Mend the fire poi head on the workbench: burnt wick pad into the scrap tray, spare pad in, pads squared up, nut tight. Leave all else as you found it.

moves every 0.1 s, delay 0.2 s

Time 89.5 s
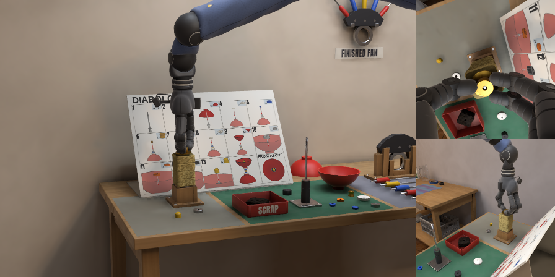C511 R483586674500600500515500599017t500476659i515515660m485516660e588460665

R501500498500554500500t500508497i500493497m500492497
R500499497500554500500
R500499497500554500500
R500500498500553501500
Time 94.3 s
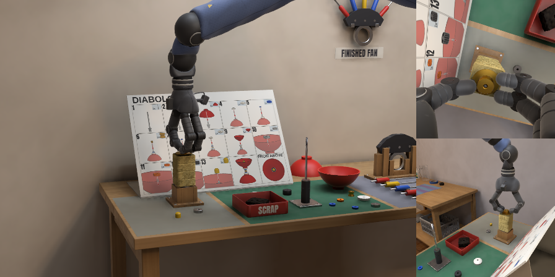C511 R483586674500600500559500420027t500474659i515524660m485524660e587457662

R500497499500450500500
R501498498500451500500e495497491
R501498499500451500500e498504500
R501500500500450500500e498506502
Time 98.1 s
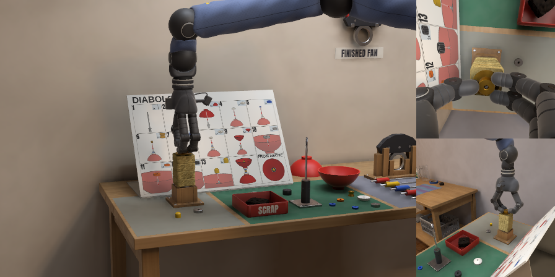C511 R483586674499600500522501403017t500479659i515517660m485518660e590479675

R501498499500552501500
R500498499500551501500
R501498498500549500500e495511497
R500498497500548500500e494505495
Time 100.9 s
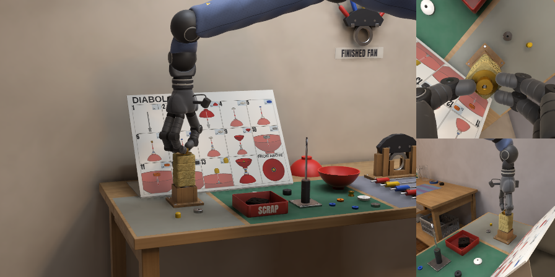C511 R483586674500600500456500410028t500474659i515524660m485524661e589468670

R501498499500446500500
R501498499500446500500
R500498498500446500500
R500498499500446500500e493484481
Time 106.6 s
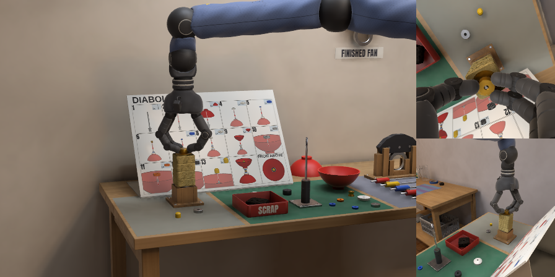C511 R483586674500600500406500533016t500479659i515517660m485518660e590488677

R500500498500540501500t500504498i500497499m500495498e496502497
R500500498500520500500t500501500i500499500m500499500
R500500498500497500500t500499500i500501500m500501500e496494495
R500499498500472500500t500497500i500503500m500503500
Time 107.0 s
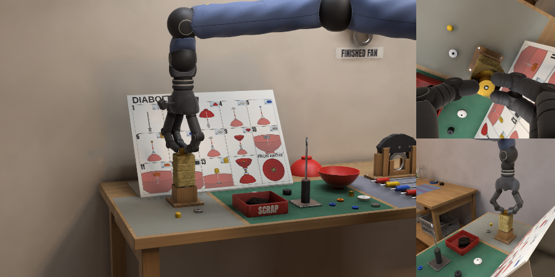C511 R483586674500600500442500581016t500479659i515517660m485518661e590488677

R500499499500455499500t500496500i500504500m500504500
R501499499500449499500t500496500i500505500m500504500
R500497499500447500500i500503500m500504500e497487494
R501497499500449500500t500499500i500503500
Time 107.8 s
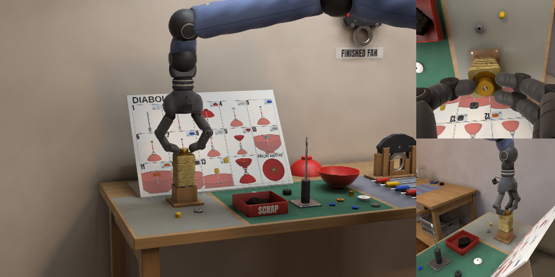C511 R483586674500600500404500474028t500474659i515524660m485524661e590478675

R501499499500446500500e496485490
R501498500501445500500t500501500
R500498498501446500500
R500498498500447499500
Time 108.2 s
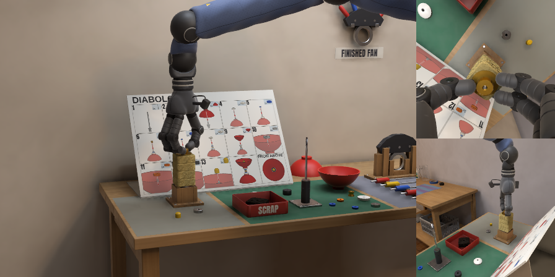C511 R483586674500600500451500413028t500474659i515524660m485524660e589470671

R500498499500446499500e493484484
R500498499500446500500
R501498498500446500500
R501498498500445500500
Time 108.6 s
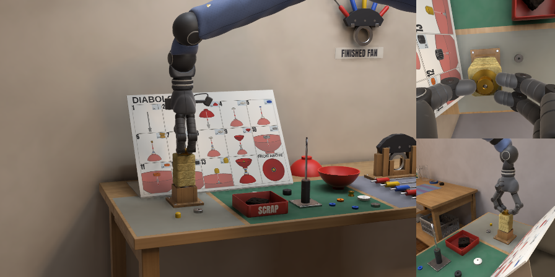C511 R483586674500600500528500404027t500474659i515524660m485524660e588462666

R500498499500446500500e493485481
R500499499501448500500
R500498499501449500500
R501498499500450500500e495496491
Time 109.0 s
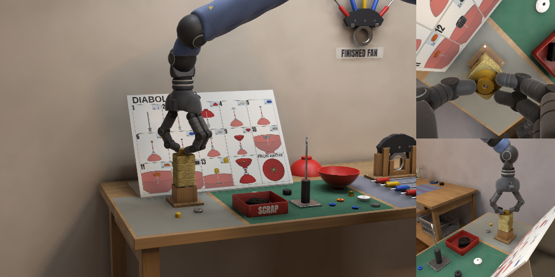C511 R483587674500600500589500454027t500475659i515524660m485524660e586453659

R500498499500451500500e496503498
R501499499500452499500e497507501
R500499499500451499500e497506500
R500499498500450500500t500505500i500495500m500495500e497505500
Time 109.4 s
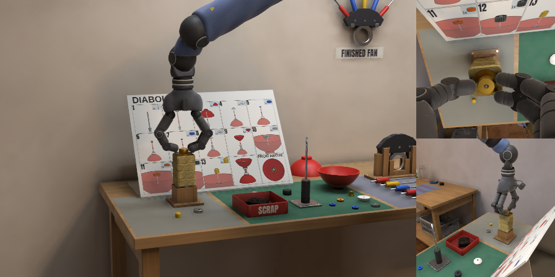C511 R483586674500600500597500525027t500475659i515524660m485524660e585449654

R500499498500451500500e498505500
R501499498500451500500e497507501
R501499499501451499500t500498500i500495500m500495500e497507500
R501499499501453499500i500495500m500499500e496506499
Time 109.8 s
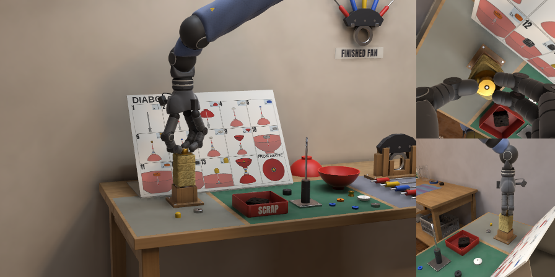C511 R483587674500600500555500584019t500478659i515520660m485520660e585449654

R500499499500469500500i500495500m500501500
R500499499500488500500t500503499i500500499m500500499
Rt500507497i500499498m500497498
R500499498500500500500t500506498i500500499m500497499
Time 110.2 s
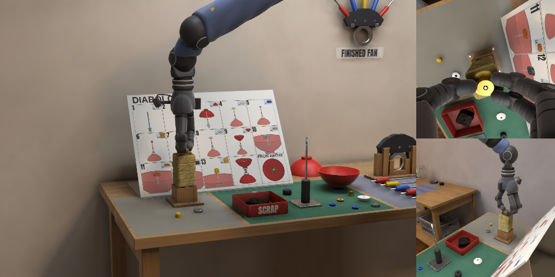C511 R483587674500600500504500600019t500476659i515516660m485519660e585449654

R500498498500503500500t500503498
R500498498500519500500t500503498i500498499m500497499e500517512
R500499499500539501500t500504498i500497499m500496499
R501499500500550501500i500496498m500495498
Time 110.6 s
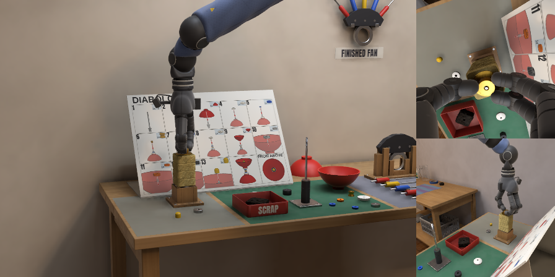C511 R483587674500600500508500600017t500478658i515518660m485519660e585449654

R501499498500554500500t500505498m500494498
R500499498500554500500i500496498
R500499498500555500500t500506497m500494497
R501499498500554500500t500507497i500495498m500493497
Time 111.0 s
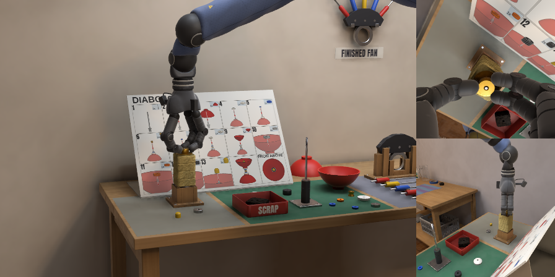C511 R483587674500600500573500569017t500479658i515517660m485519660e587457663

R501499498500554501500
R501499498500555501500
R500499498500554500500
R500499498500553500500e495521503
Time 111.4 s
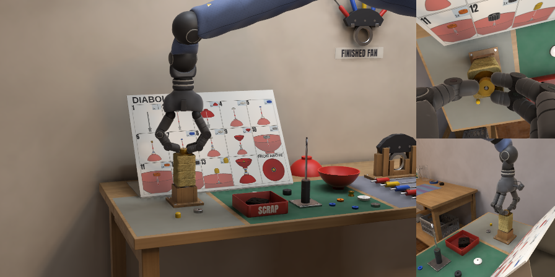C511 R483587674499600500600501495016t500479658i515517660m485519660e589466669

R500500498500552500500
R500500498500551501500
R500499498501552501500
R500500498500552500500
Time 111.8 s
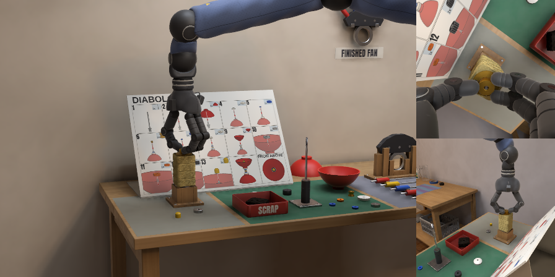C511 R483586674500600500567500426016t500479658i515517660m485518660e589474673

R500500498500553500500e496517500
R500500498500552500500
R500500498501551500500
R500500499501551501500
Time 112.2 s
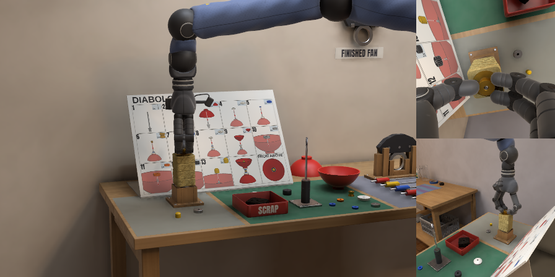C511 R483587674500600500496500400016t500479658i515517660m485518660e590481675

R500500498500550501500
R501500498500549500500e497514499
R500499498500549500500t500506498m500492496e496508497
R500499498501548500500e496504496
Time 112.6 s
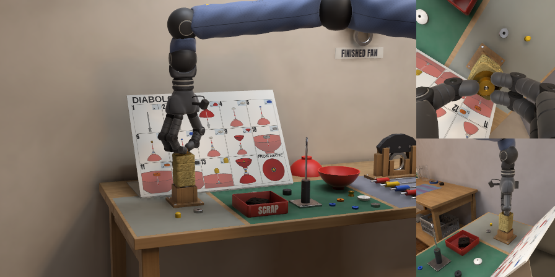C511 R483587674500600500429500430016t500479658i515517660m485518660e590487677

R500499498501547500500e496504496
R500499498500547501500e496502497
R500499499500547501500e496503497
R501499499500548500500e497503497
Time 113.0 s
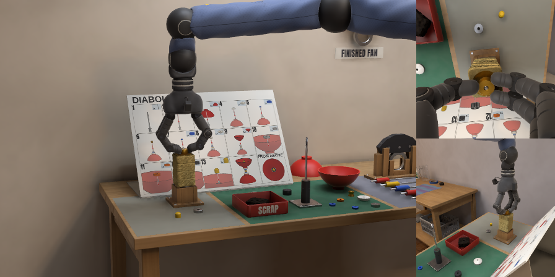C511 R483587674500600500400500493016t500479658i515517660m485518660e590488677

R501499498500548500500e497503497
R500499498500547501500e496502497
R500499498501543501500t500505498i500496498m500494497e497501497
R501499498500527500500t500502499i500499499m500498499
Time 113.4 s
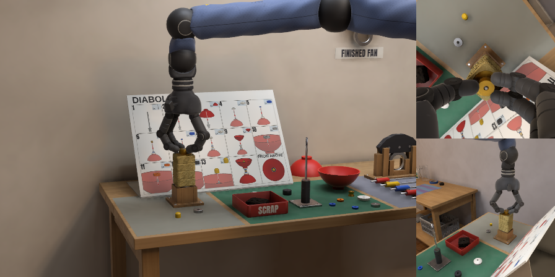C511 R483587674500600500420500560016t500479658i515517660m485518660e590488677

R501499498500506500500t500499500i500501500m500501500e496498496
R500499499500480500500t500498500i500502500m500502500
R500499499500460500500t500496500i500503500m500503500e496490494
R501499499500450499500t500496500i500504500m500504500
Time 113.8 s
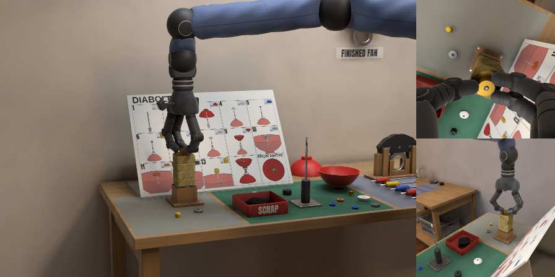C511 R483587674500600500439500579018t500478658i515518660m485519660e590487677

R501497499500450499500t500496500
R500497499500449500500t500499500i500504500e497488494
R500498499500448500500
R501498499500449500500m500501500
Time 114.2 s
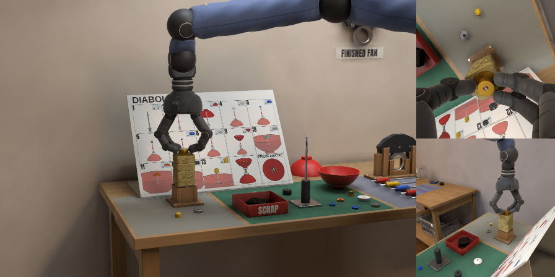C511 R483587674500600500402500519026t500474658i515521660m485523660e589482675

R501499498500448499500e496487491
R500499498500447499500
R499497498500447500500
R500498499500448500500e497485490
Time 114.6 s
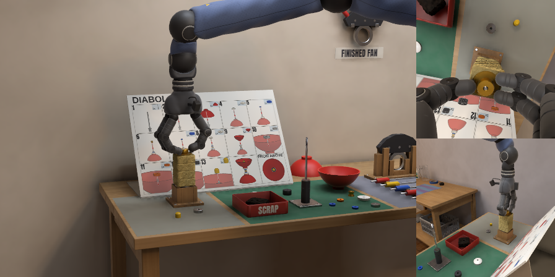C511 R483587674500600500416500445027t500474658i515524660m485524660e589475673

R501498500500447500500
R501498498500445500500
R500498498501445500500e494484486
R500498499501445499500
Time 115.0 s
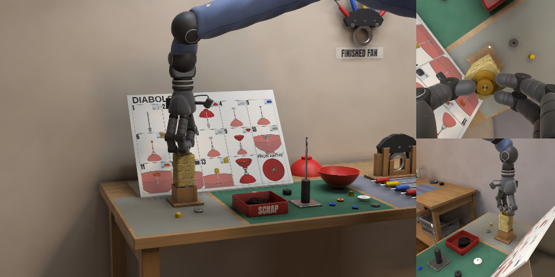C511 R483587674500600500480500402028t500474658i515524660m485524660e589467669

R500498499500446499500
R500498499500446500500e494485484
R501499499500445500500
R501498498500446500500
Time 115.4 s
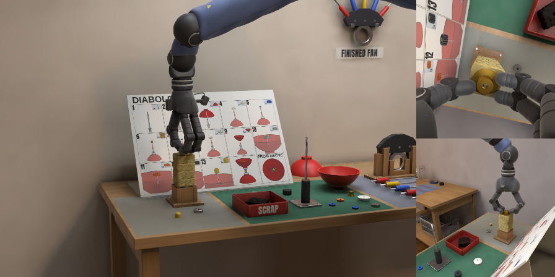C511 R483587674500600500558500418028t500474658i515524660m485524660e587459663

R500498498500449500500
R500498499500452500500
R500499499500453500500e495499493
R500498499500453500500t500502500i500499500m500498500e498504500
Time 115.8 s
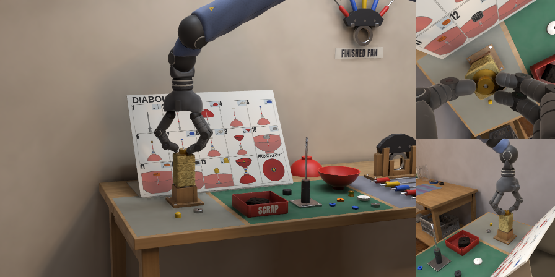C511 R483587674500600500598500483028t500474658i515524660m485524660e585451656

R501499499500453500500t500506500i500495500m500495500e498506502
R501499499500452500500e497506501
R500499498500453500500i500495500m500495500e497506500
R500499498501452499500t500497500i500495500m500495500e496507499
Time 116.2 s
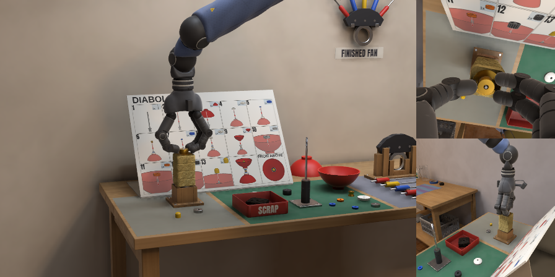C511 R483587674500600500586500551022t500477659i515521660m485521660e585449654

R501499499501457499500i500495500m500500499e496507500
R501499499500474500500t500499500i500501500m500499500
R500499499500491500500t500504498i500499499m500499499
Rt500507497i500497498m500496498
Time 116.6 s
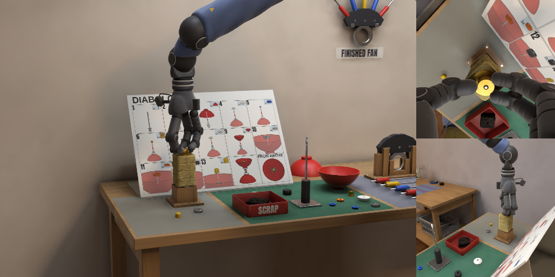C511 R483587674500600500538500592019t500476659i515517660m485518660e585449654

R500499498500500500500
R500499498500505500500t500505498m500495498e499511506
R500499498500524501500t500507497i500494497m500493497e503527523
R500499499500543501500t500508496m500492497e505540532
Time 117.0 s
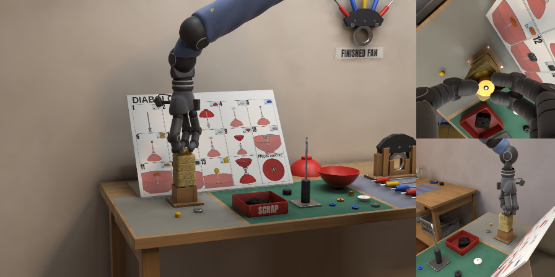C511 R483587674500600500536500593017t500478658i515517660m485518660e585449654

R502499500500553500500t500510495i500492496m500491496
R501499498500553500500t500511494m500490495
R500499496500554500500t500512494i500491495m500489495
R500499497500554500500t500513494i500489495m500488494
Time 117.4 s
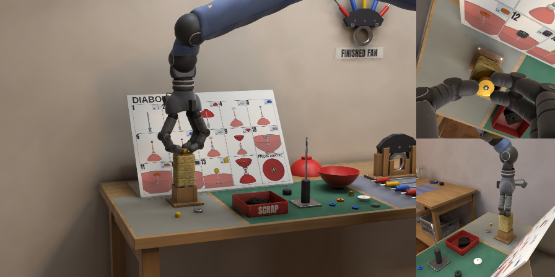C511 R483587674500600500583500556016t500479658i515517660m485518660e588460665

R500499499500553501500
R500499499500553501500
R501499498500553501500
R500499498500553500500
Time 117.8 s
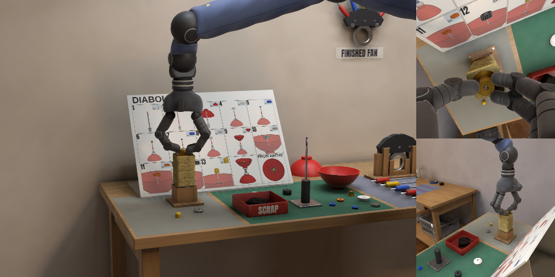C511 R483587674500600500598500480016t500479658i515517660m485518660e589468670

R500500498500552500500
R500500498500551501500e497515502
R500500498501542501500e497500497
R500500498501533501500e496491493
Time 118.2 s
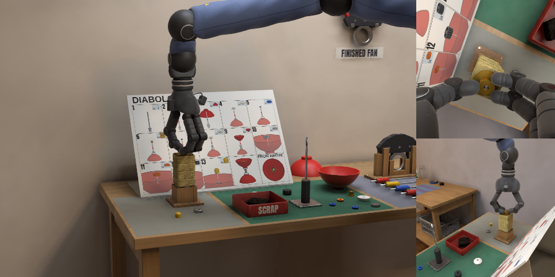C511 R483587674500600500555500417016t500479658i515517660m485518660e589477674

R500499497500529500500e496496494
R500499498500528500500e497503497
R500500499500528501500e497499497
R501500499501528501500e498498497
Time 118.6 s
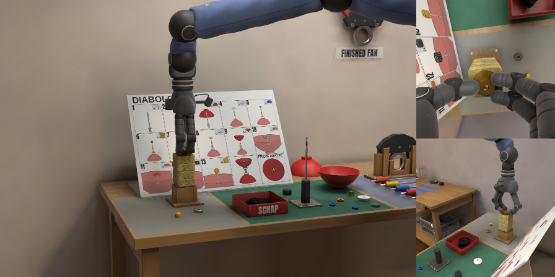C511 R483587674500600500508500400016t500479658i515517660m485518660e589475673

R501500499501528500500
R500499499500529500500e496504497
R500499499500529501500e497501498
R501499498501528501500
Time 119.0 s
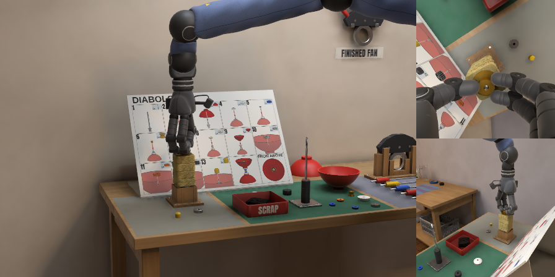C511 R483587674500600500467500406016t500479658i515517660m485518660e589474673

R501499498501528500500t500511495i500490495m500488494e497508499
R500500499501529500500t500509496i500491496m500489495e495502495
R500500498501528500500
R501499498500529500500i500492496e497506498
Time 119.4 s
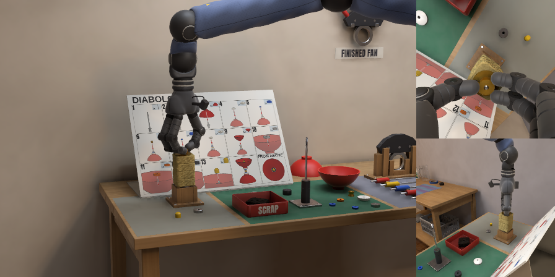C511 R483587674500600500431500427016t500479658i515517660m485518660e589474673

R501500499500529500500i500491496e497501496
R501500499500529500500t500511495i500490495m500488494
R500499498501529500500t500512494i500489494m500487493e496507498
R500500499501529500500e496502496
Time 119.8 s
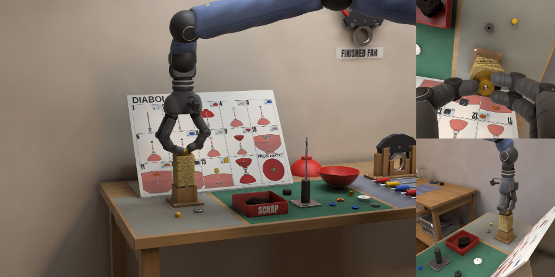C511 R483587674500600500407500462016t500479658i515517660m485518660e589474673

R500500499501529500500
R501499498500527500500e497507499
R501499499500521500500
R501499499500514500500
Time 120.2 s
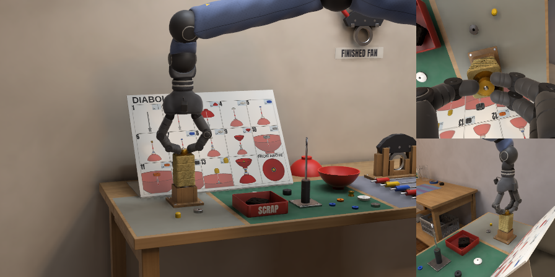C511 R483587674500600500400500503016t500479658i515515660m485519660e589474673

R500499499500510500500i500493495m500485492e496502496
R500499499500510500500e495496493
R500499499501510500500
R500498499500496500500e498508500
